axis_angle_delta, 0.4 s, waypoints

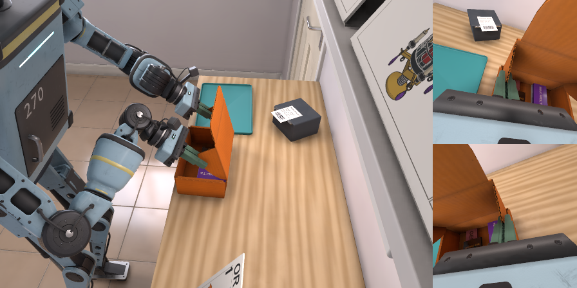R 510 -57 122, 81 -7 -58, -11 -99 -3, 2. L 519 139 125, 81 3 -59, 4 -100 2, 2. Base. Camera 613 -734 811, -7 74 -67, 99 10 0

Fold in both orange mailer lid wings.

right position: -0.3 0.2 -0.7; rotation: 0.17 -0.95 -0.28 3.5; gripper: 0.0
left position: -0.3 -0.2 -0.5; rotation: -0.26 -0.87 0.41 3.9; gripper: 0.0
base: 0.0 0.0 0.0
